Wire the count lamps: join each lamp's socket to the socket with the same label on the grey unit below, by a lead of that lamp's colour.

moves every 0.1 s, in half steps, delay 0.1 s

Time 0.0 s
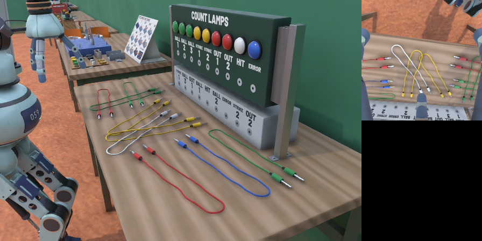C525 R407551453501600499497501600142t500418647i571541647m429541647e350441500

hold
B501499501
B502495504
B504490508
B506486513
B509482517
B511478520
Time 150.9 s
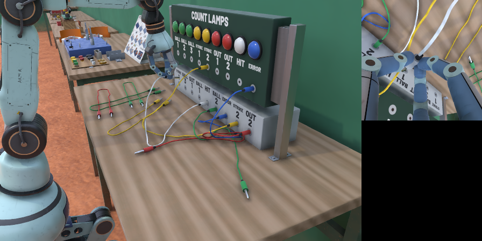C525 R485569491515599509431504573003t500480645i501501644m493501648e394509457

R556468408506516489500
R556478408509516486500
R558488408510518482500
R561500413511518478500
R559516433510516480500
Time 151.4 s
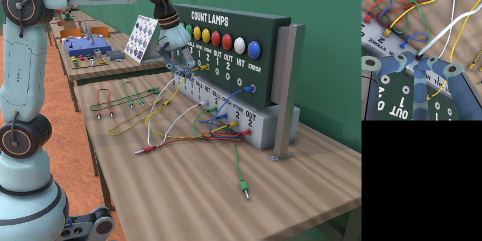C525 R501561466526596513444504583003t500480645i501501644m493501648e398510458

R556530459508512483500
R546532485504506489500
R530526502
R515514505t500533478i464478456m544478448
R505506503t500528483i468480465m541480458
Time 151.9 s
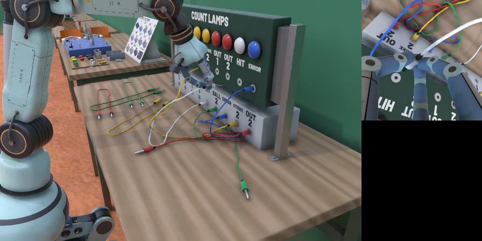C525 R514567456539591517452505587003t500480645i501501644m493501648e404512457

Rt500525486i470482470m538481464
hold
R502500500
R514500509
R528498520500500498500
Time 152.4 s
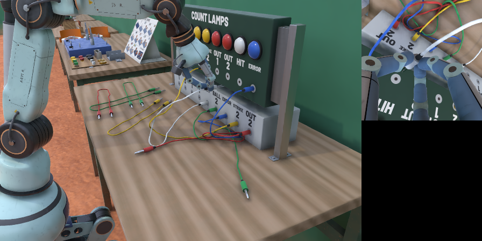C525 R515568457539590516452505587004t500479645i501502644m492501648e404512457

R539498527
R544500526500500498500
R540500523
R533502517
R526504514
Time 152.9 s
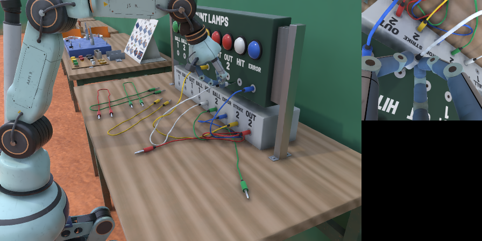C525 R525568463540590517452505587004t500479645i501502644m492501648e413515456

R520504512
R516502510
R513498505
R508500502
Rt500529483i467480464m541479457
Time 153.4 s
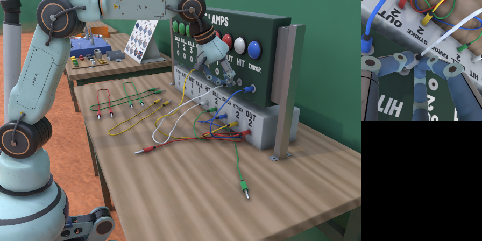C525 R530568466540590517452505588004t500479645i501502644m492501648e419518456

R504500503t500532480i464478458m544478451
Rt500535477i462477452m546477444
hold
hold
hold
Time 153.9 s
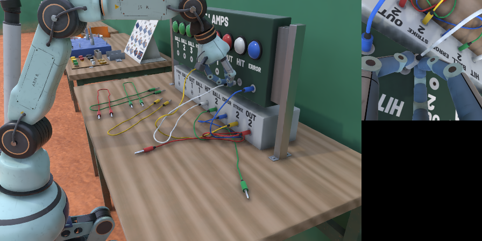C525 R531568466540590517452505588003t500480645i501502644m493501648e419518456

R504500501
R505500503
hold
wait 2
R505500503
R511500504
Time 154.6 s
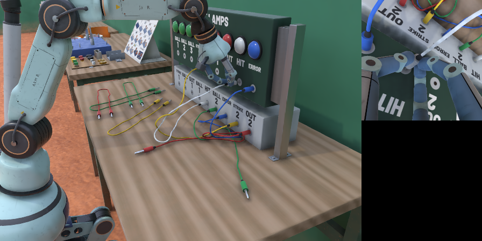C525 R531568466540590517452505588003t500480645i501502644m493501648e420518457

R513502505
R513502507
hold
R509502504500500498500
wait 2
R504502503t500519491i477486480m529485477
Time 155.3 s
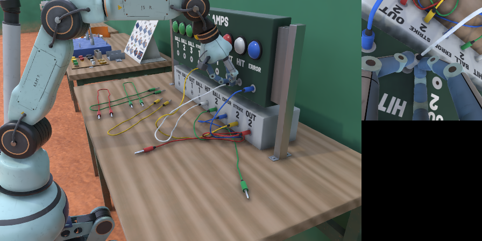C525 R533568466540590516453505588003t500480645i501502644m493501648e421519457

R500502500t500499500i499500500m501500500
R500502498t500498500i502501500m498501500
R501500496t500496500i503502500m497502499
R490500490t500492500i512506500m491506498
R479500483t500489501i519509501m489508498
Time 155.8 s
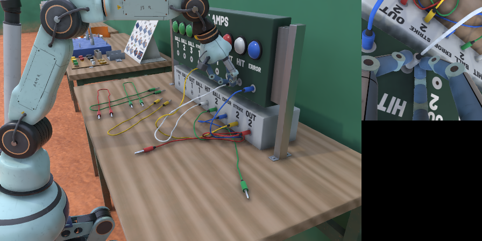C525 R532568466541590517452505588010t500477645i502504645m489503649e420519456

R473498484t500494501i519508501m491507499
R476498489t500501501i511505501
R485500495t500507501i503501501
Rt500508501
hold
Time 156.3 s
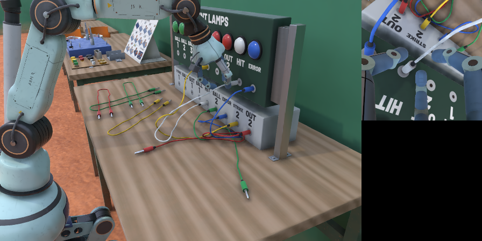C525 R527568463541590517452505588035t500471646i521512646m479511647e415516456

hold
R502500500t500506499i496498500m506498499
R504500501
R504500501t500506500i496498500
Rt500504500i496498500m504498500
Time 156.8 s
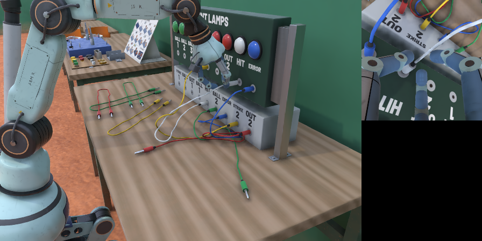C525 R527568463541590517452505588024t500480646i518511646m483510647e415516456

Rt500504500i496498500m503498500
Rt500505500i496498500m503498500
Rt500505500i496497500m504498500
Rt500505500i496497500m504498500
R502500500t500505500i496497500m504498500
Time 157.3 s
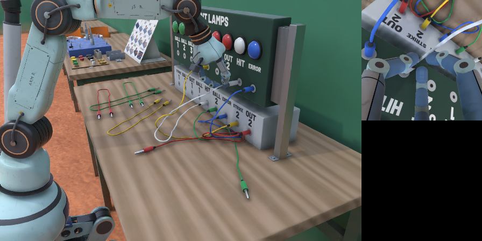C525 R527568463541590517452506588012t500487647i513508647m488507646e415516456

R505500503t500506500i495497500m504497500
R511500506t500506499i495497499m504497500
R516500510t500501499i494496499m504497500
R524502513i493496499m502499500
R529504516t500509496i490494494m506495496
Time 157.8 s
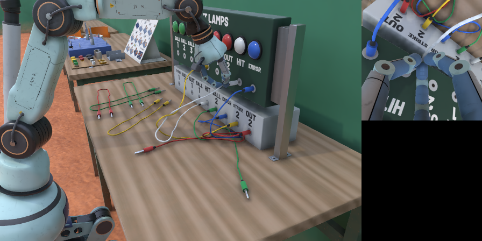C525 R529567463541590516452506588004t500490648i510506648m494505647e417517456

R528504514
R529504516
R522506513
hold
hold
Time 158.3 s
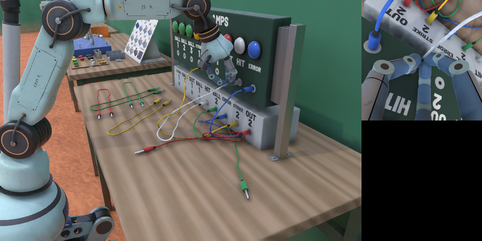C525 R533567465541590516453506588003t500490647i511506648m499506644e422520456

R505506507t500506497i491495495m499497499
R499506506t500498499i499499497m492501501
R495506503t500489499i507504498m484505502
R492504500t500487499i510506499m482507503
R481494494t500488499i511506500m484505502
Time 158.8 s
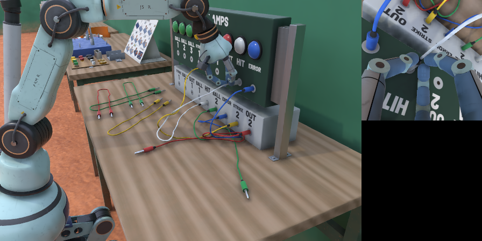C525 R532567465541590517452506588012t500484647i512507646m491508645e420519456

R465480491t500494500i506503500m492503501
R444478505500506500500t500499500
R428486524500516502500i501500500
R425498544500534502500
R433512557500550502500
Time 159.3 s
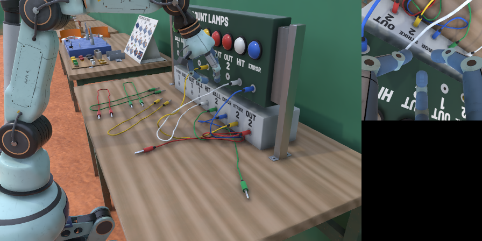C525 R519564467542590513460505592031t500476646i520512646m480512646e408513457

R437520566498556502500
R441522569498554500500
R442524572500552500500
R440526573502550502500
R439528575502550502500
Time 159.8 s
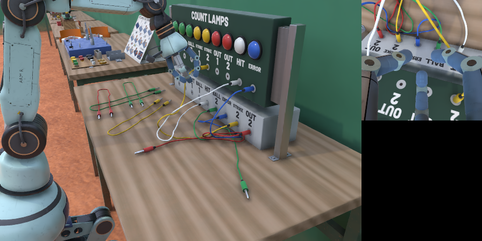C525 R501570486543590491509506599031t500476646i520512646m479512646e395509457

R441530576500548500500
R441530578500546500500
R439532577502544500500
R439534577502544500500
R441534578500544502500
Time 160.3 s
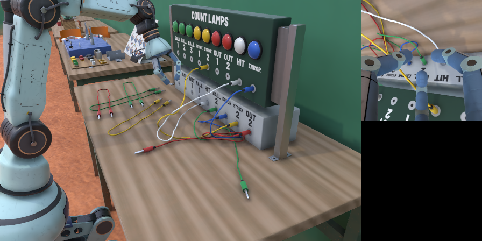C525 R484578506535590474550505586031t500476646i520512646m479512646e400511461

R441536578500544502500
R441538578502542500500
R444540574502542500500
R444544574502544500500
R446548572502542500500
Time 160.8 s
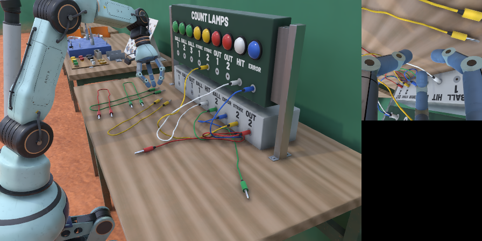C525 R467588527522590462580505559031t500476646i521512646m479512646e408517476

R446550571502542500500
R455550560502538502500
R466548544502530502500
R480542526500518500500
R489534512500508500500
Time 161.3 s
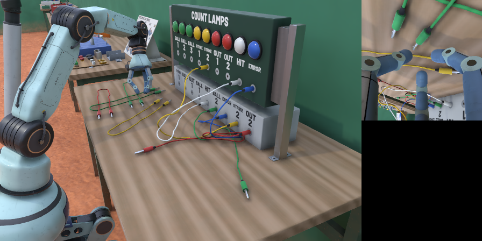C525 R455602543508590458596505529031t500476646i521512646m479512646e412526492

R495520505
hold
hold
hold
Rt500488500i491495500m507496500
hold
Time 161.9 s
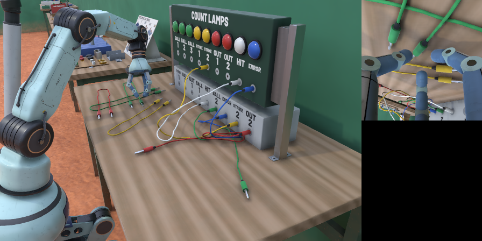C525 R454605544507590458596505527031t500476646i521512646m479512646e413528494

Ri492496500
hold
hold
hold
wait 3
R504512503
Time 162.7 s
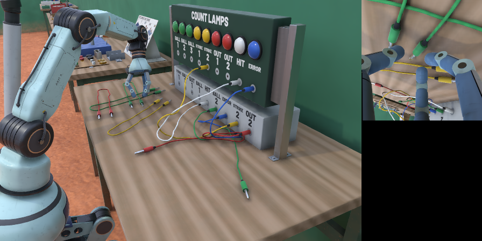C525 R454605544507590458596505527027t500464646i512507646m486508646e413528494

R505522505
R505526503
R502524500
R500518500
R500510500
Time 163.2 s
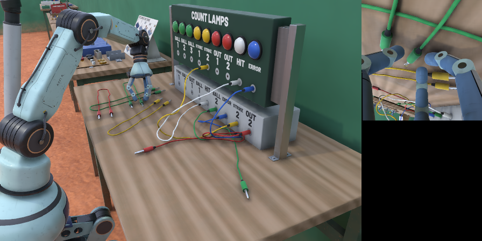C525 R455610544507590458596505527027t500464646i512507646m486508646e414529496

R500506500i501500501
Ri503501502
Ri505501503
Ri508502504
Rt500504500i498498501m504498500
R501506496
R503508495t500504500i497498501m504497500
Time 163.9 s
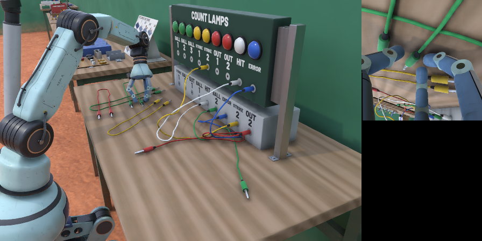C525 R455611544507591458596505527025t500465646i509506646m487508646e414530496

R503508495t500504500i498499501m504497500
R500508498t500504500i499499502m504497500
Rt500504500i500500502m505498500
Rt500505500m506497499
Rt500505500
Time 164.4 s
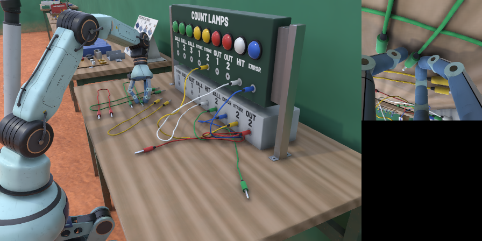C525 R455612544507591458596506527013t500470647i502502645m490505648e414530496

Rt500505500
Rt500506500
Rt500506500
Rt500502500
Rt500517493i483490488m523488484
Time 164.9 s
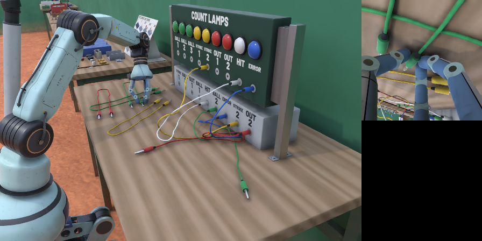C525 R455612544506590458596506527010t500474647i503502646m491504649e414530496

Rt500531483i468482468m538479464
Rt500540472i460478449m545476444
R502504500t500538474i461479450m544478446
R502502500m544478447
R500498500t500536476i462478452
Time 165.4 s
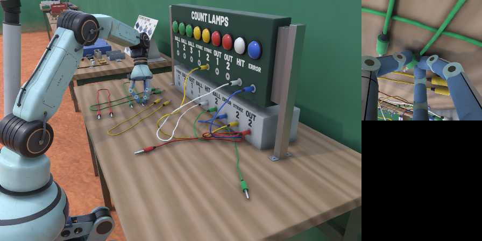C525 R455612544506590458596506527004t500478645i501501644m493501647e414530496

R501482496
R504462489t500532481i465480460m541479456
R512448464500494500500t500527485i469482469m537482465
R522446435500488500500t500526486i470483470m536482466
R529460412500478500500
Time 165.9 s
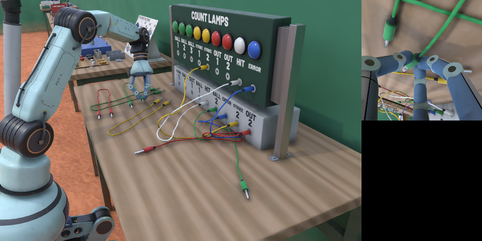C525 R457605540508590458596505529004t500478645i501501645m493501647e413526492

R533478399500470500500
R534492395500466500500t500528484i468482466m538481462
R536498395500464500500t500532481i465480461m541480456
R536500397500462500500t500535477i462478454m543478449
R536500397498458500500t500536475i461478451m544478446
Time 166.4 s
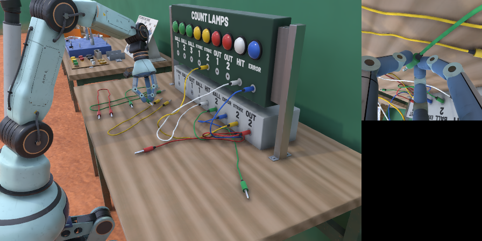C525 R466600514519591462584505554004t500478645i502501645m493501647e406515471

R535496403498452500500t500536476
R535492409500446500500
R532486425500438500500
R528480445500432500500
R518470481500428500500
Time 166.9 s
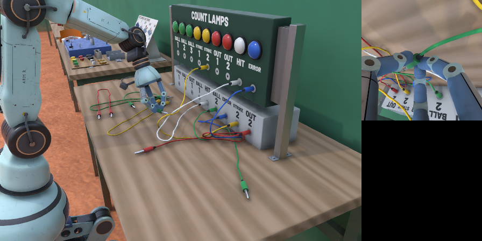C525 R476598489534591476549505587004t500479645i501501644m493501647e392508454

R509464516500428500500
R502464549500432500500
R497466571500438500500t500531481i465479460m541479455
R495472585500442500500t500527485i468481467m538481463
R496484589500444500500t500531481i465480460m541480456
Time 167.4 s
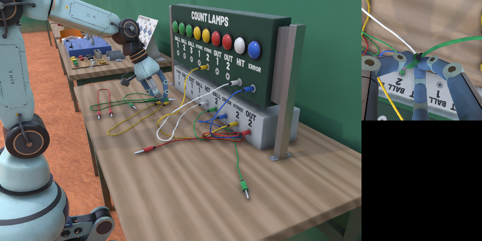C525 R478589496543590501487505599004t500479645i501501644m493501647e383507449

R509516584500454500500t500534478i463478455m543478450
R524546570500468500500t500536476i462478451m544478446
R532564550502482502500
R533566529502494500500
R526554514
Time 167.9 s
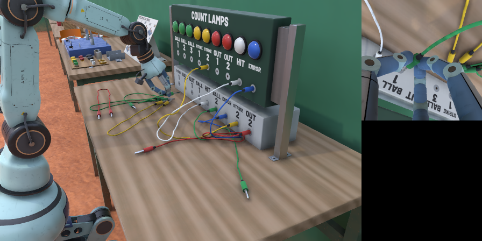C525 R482595516539591516452505588004t500479645i501501644m493501647e394509456

R517536508
R508518502t500533478i463478455m543478450
R502506500t500529483i467481464m539481460
R500500500t500526486i470482470m537482466
hold
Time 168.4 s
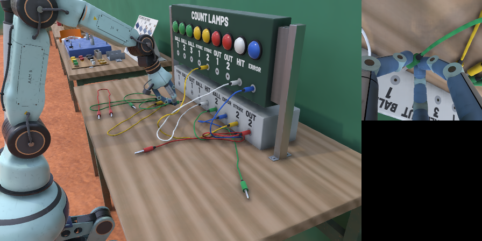C525 R486604518539590516452505588004t500478645i501501645m493501647e399511460

R504500501
R516498510500502498500m537482465
R531496519503502496500
R540498525503502496500
R544498526503504495500
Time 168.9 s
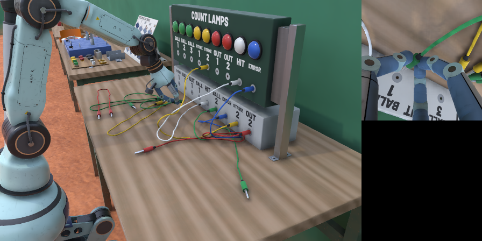C525 R490604521541590517453505588005t500478645i501501645m493501647e402512462

R540500523
R533500519500500498500
R527502516
R522504513
R517502508
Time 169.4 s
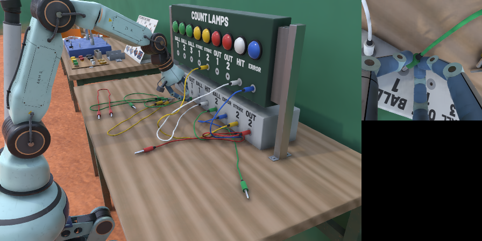C525 R500603526543589517454505589005t500478645i501501645m493501647e409515467

R511500504
R506498501
hold
R502500500
hold
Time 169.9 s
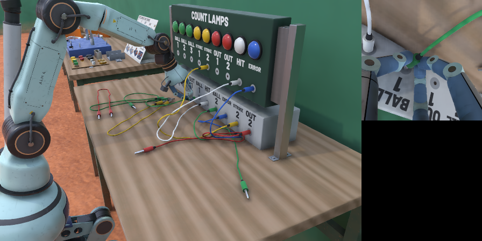C525 R502604528543589517454505589005t500478645i501501645m493501647e411516469

hold
hold
R505500503
R513500507
R515500507t500528484i468481466m538481462
R513500505t500531481i465480460m541479456
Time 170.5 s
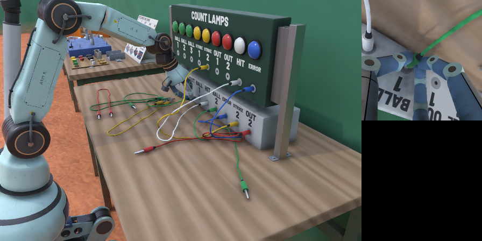C525 R504604528543589517454505589005t500478645i502501645m493501647e412517470

Rt500534478i463478454m543478449
Rt500536476i461478451m544478446
hold
hold
R509500504
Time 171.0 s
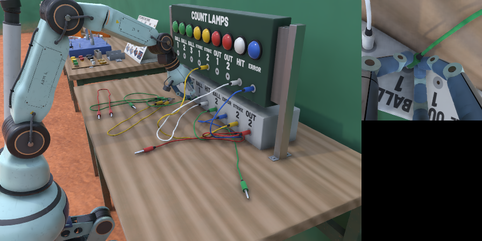C525 R505604529543589517454505589004t500479645i501501645m493501647e413517470

R515500507
hold
R509500504
hold
hold
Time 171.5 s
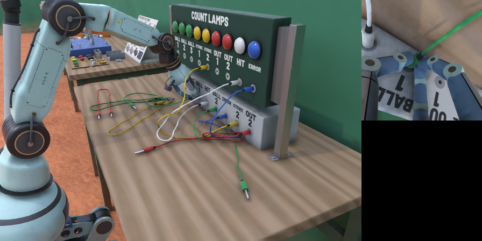C525 R506604529543589517454505589004t500479644i501502645m493501647e414518471

R513500505
R517500508
R515500507
hold
hold
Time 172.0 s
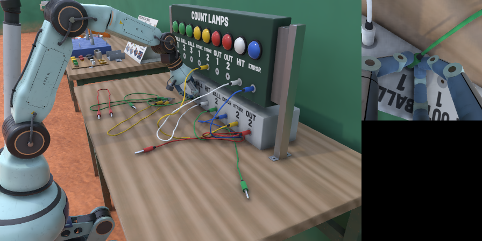C525 R508604530543589517454505589004t500479644i501502645m493501647e415519472

R504500501t500527484i468481466m538481463
R500500500t500510496i487492491m515492491
R498500500t500499500i501500500m499500500
R496498499t500497500i502501500m498501500
R485490493t500496500i504502500m497502499
R470478486t500491500i517509500m488508498
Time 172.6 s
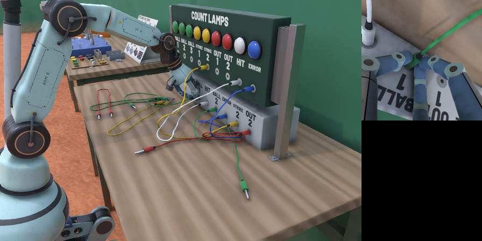C525 R507604530543589517454505589009t500476645i503503645m490503649e415518471

R452462478t500492501i517509501m489509499
R436452472t500497501i513507501m491507499
R425444468t500504501
R423444468t500508501
R423452476500492502500m500501500
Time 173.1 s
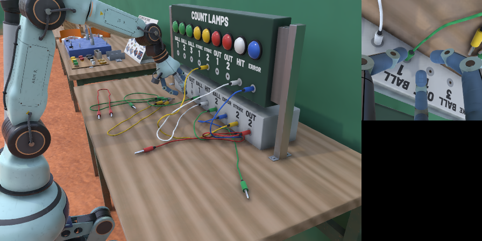C525 R493593524544588517454505589034t500470646i519511646m480511646e401511462

R431468488499484504500
R445484501497476504500
R459502512497472504500i501500500
R469514520499470504500
R476520526500470502500
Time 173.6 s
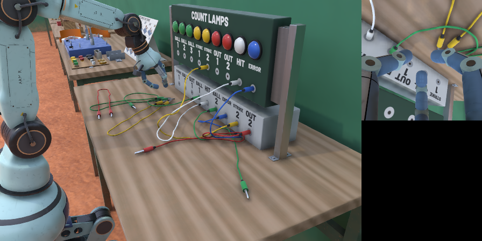C525 R476586521539589523440506580031t500476647i520512646m479512646e389508451

R482526527500470502500
R486530528500470502500
R490532527498470502500
R495534525498472502500
R506542522500480502500
